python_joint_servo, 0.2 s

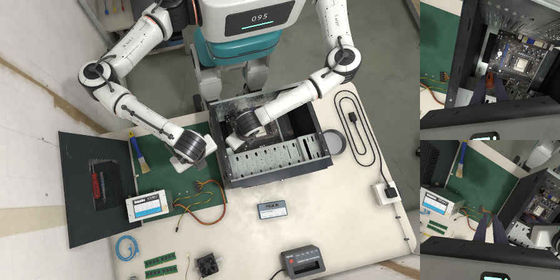R joints 103 52 -96 95 99 -94 23, 485 -281 983, 0 0 -100, -34 94 0, 16. L joints 94 -9 -106 71 -81 76 -76, 434 -105 854, 0 0 -100, -44 90 0, 20. Torso joints 345. Base. Camera 609 -260 1802, -22 5 -97, 25 97 -1
right.servo_j([1.805, 0.902, -1.669, 1.658, 1.723, -1.642, 0.410])
right.gripper.move(0.016)
left.servo_j([1.637, -0.149, -1.850, 1.239, -1.412, 1.319, -1.331])
left.gripper.move(0.020)
torso.move(0.345)
base.move(0.000, 0.000, 0.000)

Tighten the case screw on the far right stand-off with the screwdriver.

left.servo_j([1.652, -0.149, -1.865, 1.247, -1.394, 1.307, -0.831])
left.gripper.move(0.000)
